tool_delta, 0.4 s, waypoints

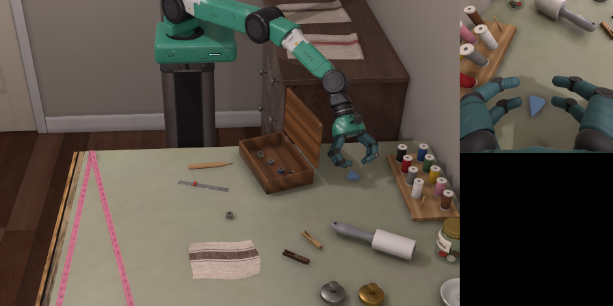R 366 1104 1501, 23 72 -66, -95 0 -32, 46, tips 18 -31 131, 18 31 131, -18 31 131, -18 -31 131. Camera 1162, 0 58 82, 100 0 0

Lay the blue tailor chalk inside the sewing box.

R467500531500500500501t500500500i500500500m500500500r500499500
